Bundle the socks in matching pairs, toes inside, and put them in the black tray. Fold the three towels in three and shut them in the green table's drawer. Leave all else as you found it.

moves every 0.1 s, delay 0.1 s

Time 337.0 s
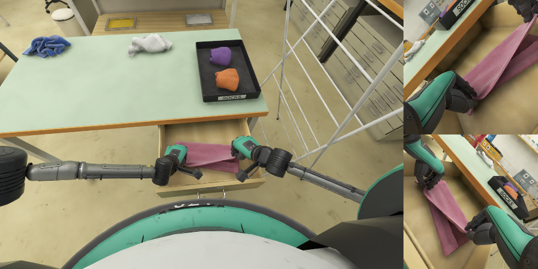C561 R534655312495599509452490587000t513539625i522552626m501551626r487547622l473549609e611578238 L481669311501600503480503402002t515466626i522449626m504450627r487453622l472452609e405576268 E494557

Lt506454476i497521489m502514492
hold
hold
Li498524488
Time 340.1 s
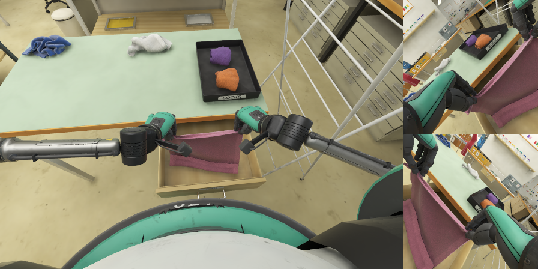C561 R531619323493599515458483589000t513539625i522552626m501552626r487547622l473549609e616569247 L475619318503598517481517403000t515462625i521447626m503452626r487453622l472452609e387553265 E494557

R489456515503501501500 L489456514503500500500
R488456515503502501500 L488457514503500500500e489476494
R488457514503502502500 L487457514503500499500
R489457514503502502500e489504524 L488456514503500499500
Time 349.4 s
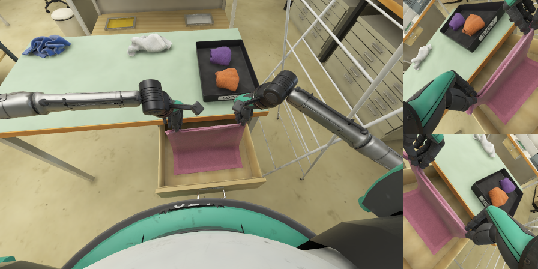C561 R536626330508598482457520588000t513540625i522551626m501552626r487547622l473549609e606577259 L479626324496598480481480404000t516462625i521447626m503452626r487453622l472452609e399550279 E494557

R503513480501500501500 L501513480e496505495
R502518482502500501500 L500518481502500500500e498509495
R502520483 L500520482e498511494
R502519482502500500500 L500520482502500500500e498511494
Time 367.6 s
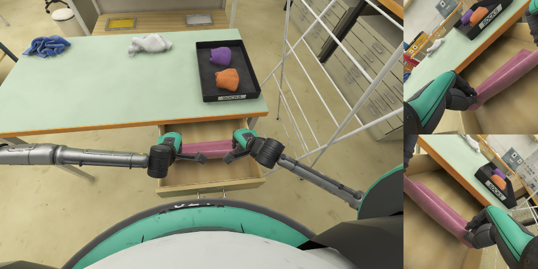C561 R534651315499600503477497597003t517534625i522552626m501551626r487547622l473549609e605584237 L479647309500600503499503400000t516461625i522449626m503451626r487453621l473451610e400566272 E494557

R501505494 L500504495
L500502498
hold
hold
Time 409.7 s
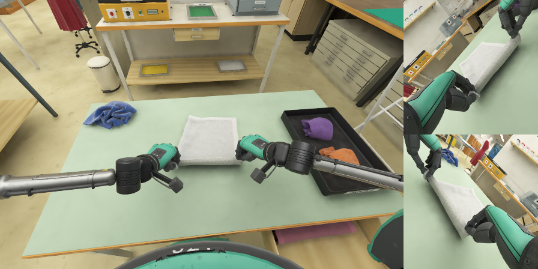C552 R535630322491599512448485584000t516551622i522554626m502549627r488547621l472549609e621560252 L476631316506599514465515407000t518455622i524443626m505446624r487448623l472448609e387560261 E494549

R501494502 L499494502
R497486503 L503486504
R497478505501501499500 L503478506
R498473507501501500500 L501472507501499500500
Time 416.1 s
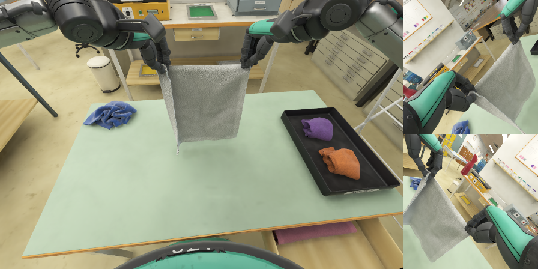C552 R531560353487597521449475582000t515551622i522553626m502549627r488547621l472549609e612553275 L475560347509597523467525409000t517455622i524443626m504446624r487448623l472448609e388531271 E494549

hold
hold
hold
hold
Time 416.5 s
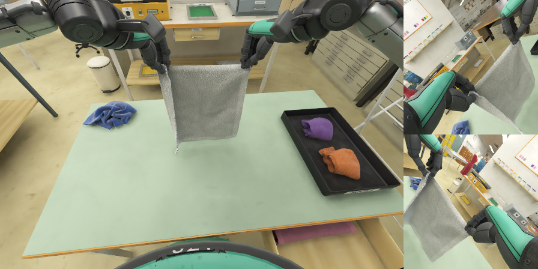C552 R531560353487597521449475582000t515551622i522553626m502549627r488547621l472549609e612553275 L475560347509597523467525409000t517455622i524443626m504446624r487448623l472448609e388531271 E494549

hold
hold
R501500497 L499500497500503501500
R501500494499500500500 L500500494500507501500
R501500492 L500500492500511501500e495498493
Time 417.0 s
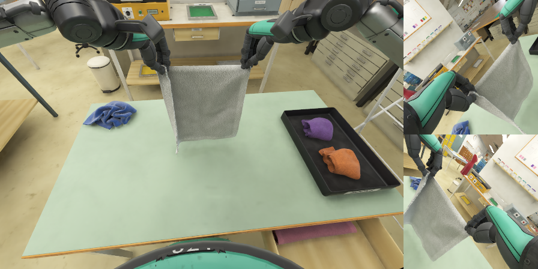C552 R531560351487597521449476582000t515551622i522553626m502549627r488547621l472549609e612552274 L475560346509597523463524410000t518455622i524443626m504446624r487448623l472448609e388531270 E494549

R501501490498500499500 L500500490499514501500e493498491
R501501489498500498500 L500501489499516501500e492500490
R501501488498500498500e504494496 L501502488499517501500e493501491
R501501487498500499500 L501502487499518501500
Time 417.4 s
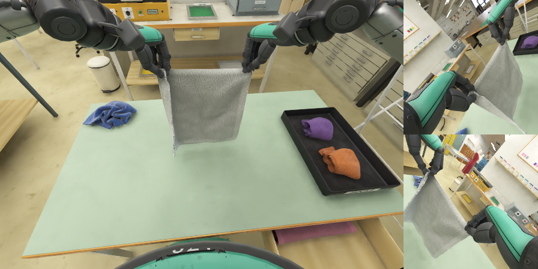C552 R531561347489598518449479583000t515551622i522553626m502549627r488547621l472549609e614551273 L475561341511597519444523420000t518455622i524443626m504446624r487449622l472448609e385531266 E494549

R501501487498500499500 L502500487499519502500
R501502487497500499500 L502501487499519502500
R501501487498500499500 L501501487499518501500
R501501488498500499500 L501502487499518501500l500501500
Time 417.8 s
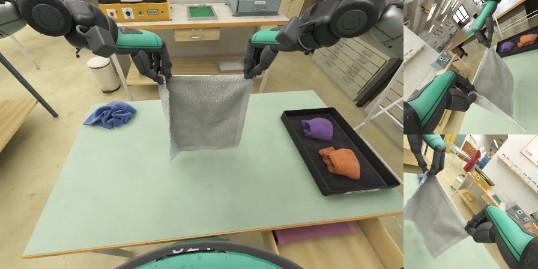C552 R532562342490598516448482584000t515551622i522553626m502549627r488547621l472549609e616550271 L475562336513598515425520437000t518455622i524443626m504447624r487450622l472448609e383532264 E494549

R501502488498500498500 L501502487499518501500
R501501487497500498500 L501501488499518502500
R501501487 L501501488498518502500
R501501487498500499500 L502501488499518502500
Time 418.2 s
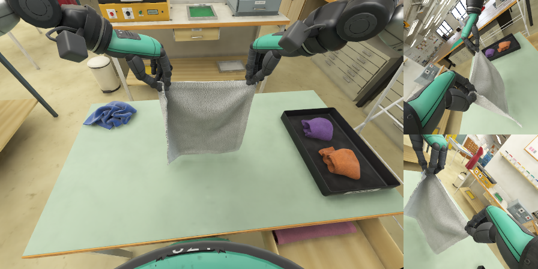C552 R532562336493599513448485584000t515551622i522553626m502549627r488547621l472549609e617548269 L476562331514598510411517459000t518455622i524443626m504447624r487450622l472449609e383534264 E494549

R501502487498500499500 L502502488499518502500
R501502487497500499500 L502501487499518502500e504501506
R501502488497500499500 L501501487499518501500e504500505
R501501487498500498500 L502501488498518501500
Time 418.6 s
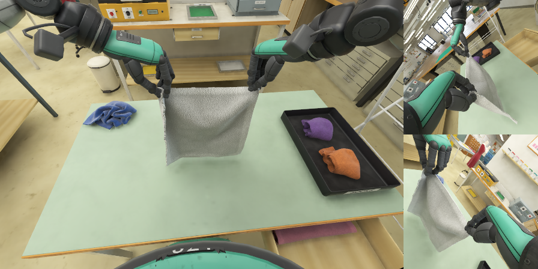C552 R533563331494599509448489585000t515551622i522553626m502549627r488547621l472549609e618547267 L476563325514599505403514483000t519455622i524443626m504448624r487450622l472449609e385535266 E494549

R501500487498500498500 L502501488498517502500
R501502487 L502503487499517502500
R501502488498500499500 L501501488499518502500
R501501489498500499500 L501501489499517502500
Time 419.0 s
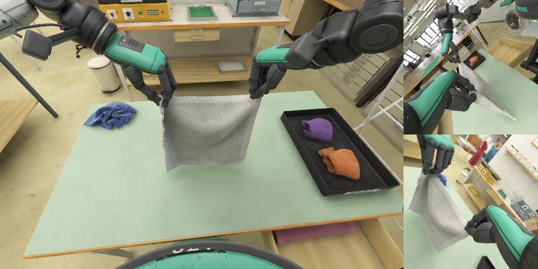C552 R533564326496600507448492585000t515551622i522553626m502549627r488547621l472549609e620546265 L477564320512599501401512508000t519455622i524442626m504448624r487450622l472449609e387537270 E494549

R500501490498500499500 L501501490499515502500
R500501491498500499500 L501501491499512501500
R500500493 L501501493499509501500
R501500496 L501500496499505501500
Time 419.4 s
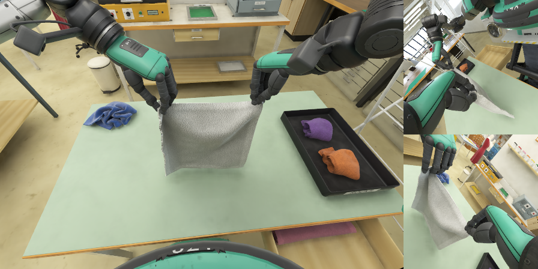C552 R533565322497600505448495585000t515551622i522553626m502549627r488547621l472549609e620545264 L477565316510599497404510525000t519455622i524442626m504448624r487450622l472449609e390538272 E494549

L500500499500502500500
hold
R499499500 L500500500500500500500
hold
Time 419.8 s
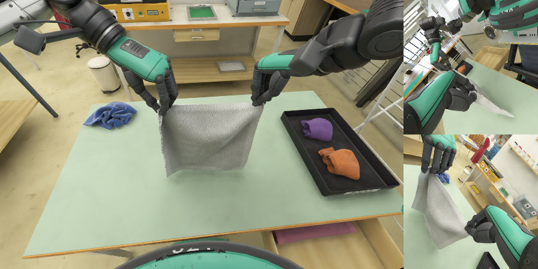C552 R533565322497600505448495585000t515551622i522553626m502549627r488547621l472549609e621545263 L477565316510599497404510527000t519455622i524442626m504448624r487450622l472449609e390538273 E494549

hold
hold
hold
hold
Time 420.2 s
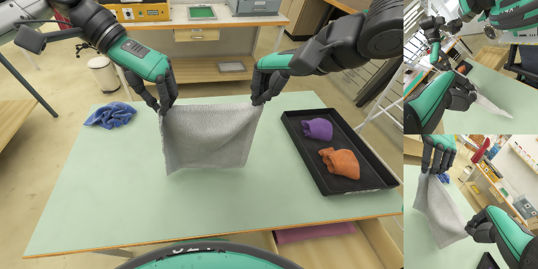C552 R533565322497600505448495585000t515551622i522553626m502549627r488547621l472549609e620545264 L477565316510599497404510527000t519455622i524442626m504448624r487450622l472449609e390538273 E494549

hold
hold
hold
hold
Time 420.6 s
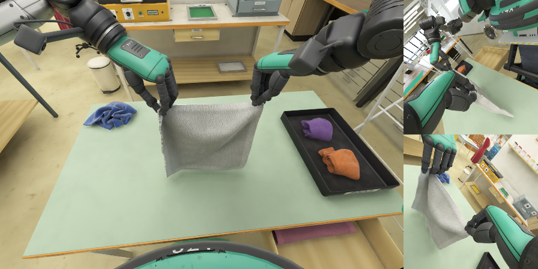C552 R533565322497600505448495585000t515551622i522553626m502549627r488547621l472549609e620545264 L477565316510599497404510527000t519455622i524442626m504448624r487450622l472449609e390538273 E494549

hold
hold
hold
hold
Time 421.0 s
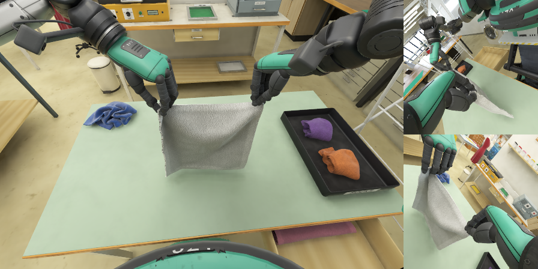C552 R533565322497600505448495585000t515551622i522553626m502549627r488547621l472549609e620545264 L477565316510599497404510527000t519455622i524442626m504448624r487450622l472449609e390538273 E494549

hold
hold
hold
hold
hold
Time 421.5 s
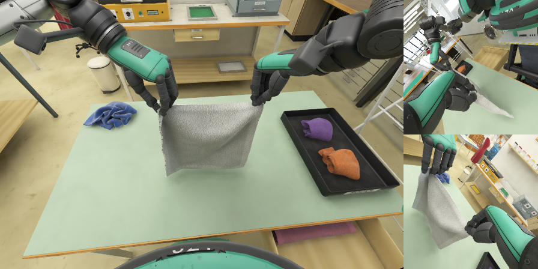C552 R533565322497600505448495585000t515551622i522553626m502549627r488547621l472549609e620545264 L477565316510599497404510527000t519455622i524442626m504448624r487450622l472449609e390538273 E494549

hold
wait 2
R500505502 L497504501
R499511504501500501500 L494510503501500501500
R499516508502500501500 L492515507
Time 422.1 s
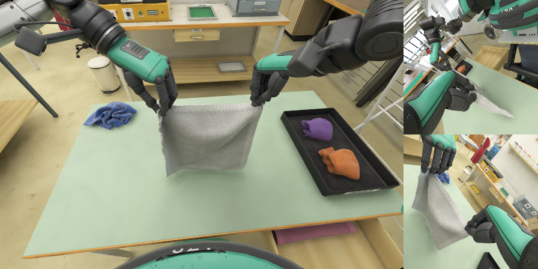C552 R533567323497600505448494585000t515551622i522553626m502549627r488547621l472549609e621545263 L476567317509600498404510527000t519455622i524442626m504448624r487450622l472449609e390539272 E494549

R498516512502500501500 L493516511500500502500e501500502
R498514519 L494514518
R497512524 L496512524
R498510528 L497511527
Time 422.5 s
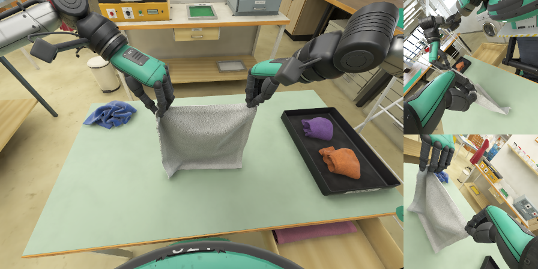C552 R532572330496600507448492585000t515551622i522553626m502549627r488547621l472549609e619549266 L474572323508600497404508527000t519455622i524442626m504448624r487450622l472449609e392539274 E494549

R497512527 L497512527
R497513525 L497513525501500500500
R497515523 L497515524
R498516522 L497516523
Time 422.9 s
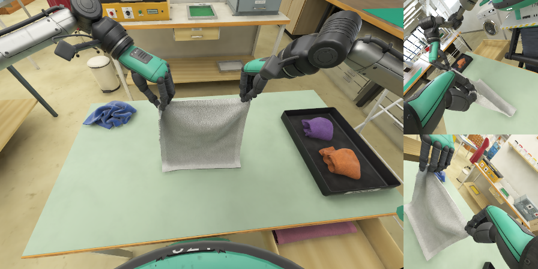C552 R531578340496600506448493585000t515551622i522553626m502549627r488547621l472549609e614554271 L473578334508600497404508527000t519455622i524442626m504448624r487450622l472449609e397541279 E494549

R498517522 L498517523
R498519522 L498519522
R498520521 L498520521e514503509
R498519518 L498519518
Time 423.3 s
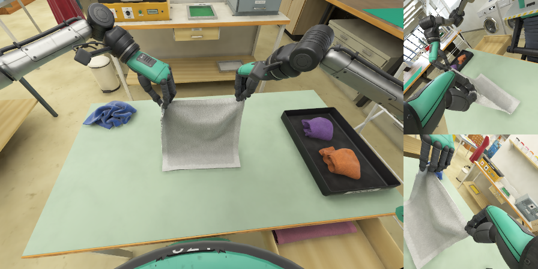C552 R530586350496600506448493585000t515551622i522553626m502549627r488547621l472549609e610559275 L472586343508600497404508527000t519455622i524442626m504448624r487450622l472449609e404544283 E494549

R498517515 L498517516
R498515511 L498516512
R499512508 L498512509
R500506505 L499506504
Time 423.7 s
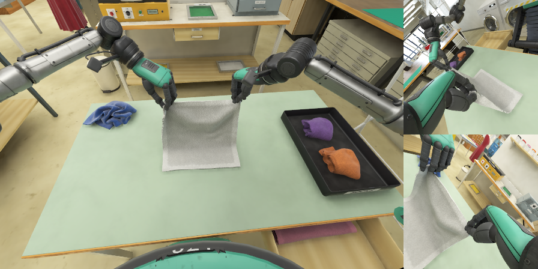C552 R530592355496600506448492585000t515551622i522553626m502549627r488547621l472549609e608561276 L471592349508600497404508527000t519455622i524442626m504448624r487450622l472449609e408546286 E494549

L500502501
hold
R500499499
hold
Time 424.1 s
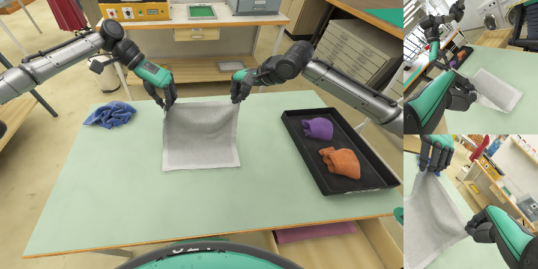C552 R530593355496600507448492585000t515551622i522553626m502549627r488547621l472549609e607562276 L471593349508600498404508527000t519455622i524442626m504448624r487450622l472449609e409546286 E494549

hold
L500499500
L500499501
hold
L500499500
hold
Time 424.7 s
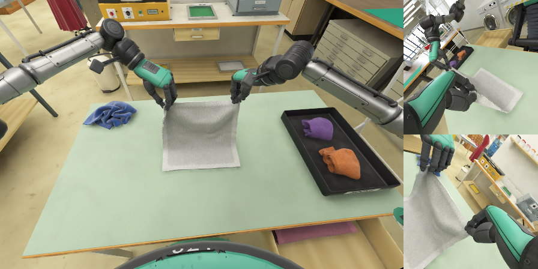C552 R530593355496600507448492585000t515551622i522553626m502549627r488547621l472549609e607562276 L471593350508600498404508527000t519455622i524442626m504448624r487450622l472449609e409546286 E494549

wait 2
R500497494 L501500494
R501495488e508493494 L501500488
R502494482 L501499482
R503494478 L501499479
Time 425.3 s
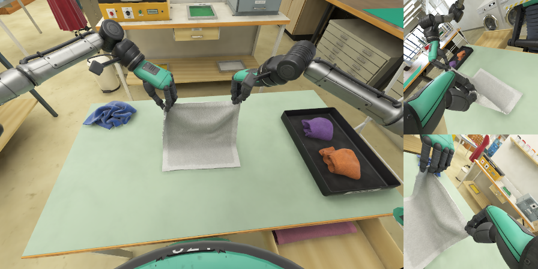C552 R530592352496600507448492585000t515551622i522553626m502549627r488547621l472549609e610560274 L471593347508600498404508527000t519455622i524442626m504448624r487450622l472449609e405547284 E494549

R503496474 L502500475
R503497473 L503501474
R503502472 L503506475e484501487
R503508473 L502512478
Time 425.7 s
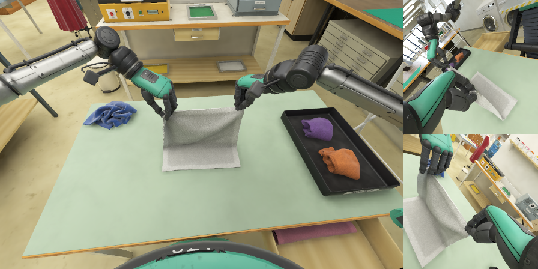C552 R531591343496600507448492585000t515551622i522553626m502549627r488547621l472549609e614558270 L472593338508600498404508527000t519455622i524442626m504448624r487450622l472449609e400548280 E494549

R503515477 L502517481
R502520480 L502520482
R502522481 L502521482
R502522481 L502520482
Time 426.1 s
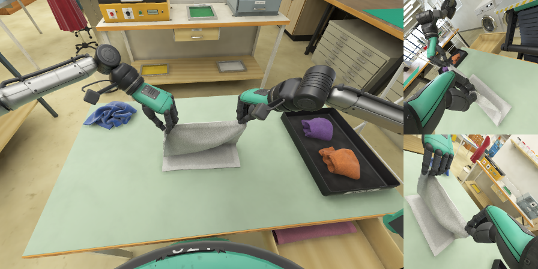C552 R532597332496600507448492585000t515551622i522553626m502549627r488547621l472549609e619555262 L473601329508600498404508527000t519455622i524442626m504448624r487450622l472449609e394551274 E494549

R502521480 L502520481
R502520479 L502519480
R502518481 L501517482
R502516483 L501515484
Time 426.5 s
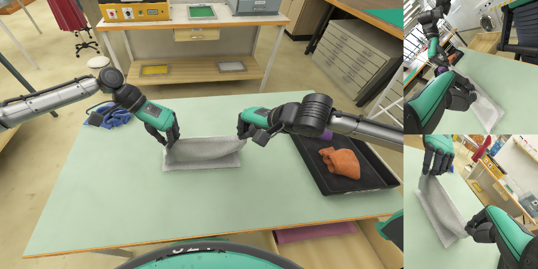C552 R533606324496600507448492585000t515551622i522553626m502549627r488547621l472549609e621553257 L474609321508600498404508527000t519455622i524442626m504448624r487450622l472449609e392554270 E494549

R502514486 L501513487e496501495
R501511489 L502510490
R501506494 L501505495
R500502497 L500502498
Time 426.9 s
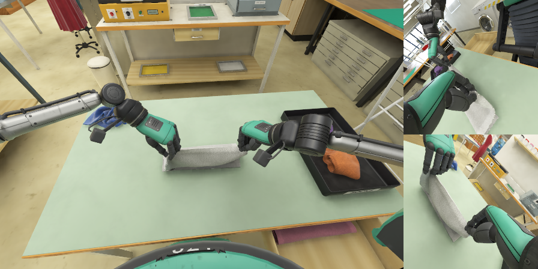C552 R533611319496600507448492585000t515551622i522553626m502549627r488547621l472549609e622552254 L474614316508600498404508527000t519455622i524442626m504448624r487450622l472449609e390554269 E494549

hold
hold
hold
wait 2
R501499495 L500503496
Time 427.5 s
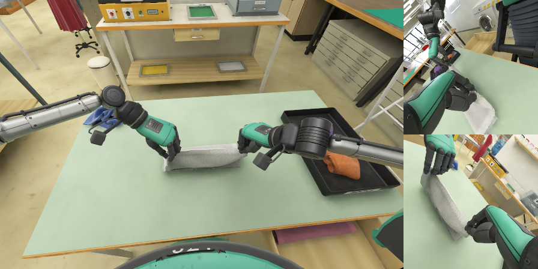C552 R533612319496600507448492585000t515551622i522553626m502549627r488547621l472549609e623552254 L474614316508600498404508527000t519455622i524442626m504448624r487450622l472449609e390554268 E494549

R501500489 L500507493
R502503484 L500510490
R502507481 L501512488
R502513481 L501514486
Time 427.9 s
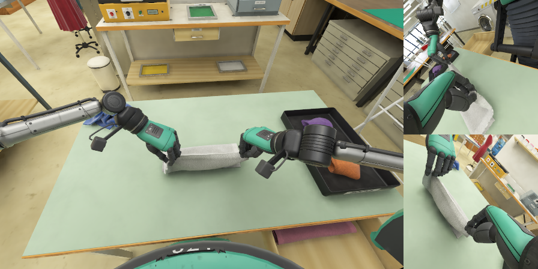C552 R534613313496600507448492585000t515551622i522553626m502549627r488547621l472549609e624549252 L475618312508600498404508527000t519455622i524442626m504448624r487450622l472449609e389556267 E494549

R502518482 L501516484
R502521483 L501516484
R502521483 L502516484
R502521482501500501500 L502516485
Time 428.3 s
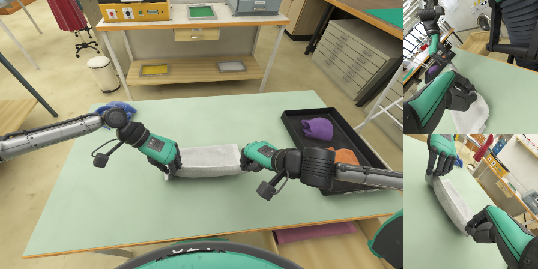C552 R535621305496600507448492585000t515551622i522553626m502549627r488547621l472549609e625549249 L475625306508600498404508527000t519455622i524442626m504448624r487450622l472449609e388558264 E494549

R502521482503500501500 L502516484
R502520480504500501500 L501516484
R502519480504500500500 L501516484
R502517481504500500500 L502515485
